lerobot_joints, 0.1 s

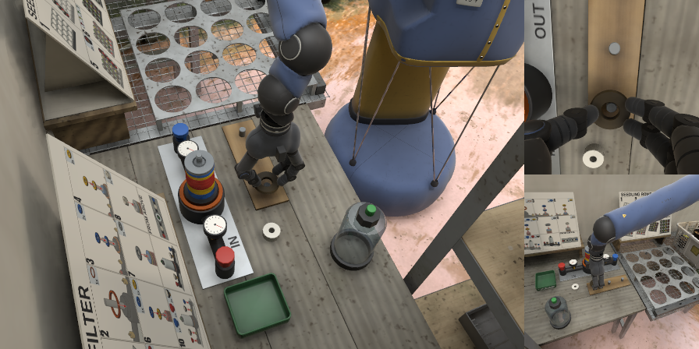R joints -19 131 2 108 -57 30 19, 633 -620 63, 0 0 -100, -27 96 0, 32, tips 0 -28 176, 15 26 177, -15 26 177. Torso joints 455. Base. Camera 1248 -737 981, -56 9 -82, 7 100 7
{"j1.pos": -19.2, "j2.pos": 131.0, "j3.pos": 2.1, "j4.pos": 107.7, "j5.pos": -56.7, "j6.pos": 29.8, "j7.pos": 19.2, "grip.pos": 21, "thumb_x.pos": 0.0, "thumb_y.pos": -28.1, "thumb_z.pos": 175.6, "index_x.pos": 15.2, "index_y.pos": 26.3, "index_z.pos": 177.4, "middle_x.pos": -15.2, "middle_y.pos": 26.4, "middle_z.pos": 177.2, "t1.pos": 454.8, "forward.pos": 0.0, "left.pos": 0.0, "turn_left.pos": 0.0}

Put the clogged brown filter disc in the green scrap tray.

{"j1.pos": -19.0, "j2.pos": 131.3, "j3.pos": 2.1, "j4.pos": 107.6, "j5.pos": -56.9, "j6.pos": 30.2, "j7.pos": 19.2, "grip.pos": 11, "thumb_x.pos": 0.0, "thumb_y.pos": -20.1, "thumb_z.pos": 172.8, "index_x.pos": 15.2, "index_y.pos": 20.4, "index_z.pos": 175.5, "middle_x.pos": -15.2, "middle_y.pos": 20.6, "middle_z.pos": 175.2, "t1.pos": 454.9, "forward.pos": 0.1, "left.pos": 0.0, "turn_left.pos": 0.0}
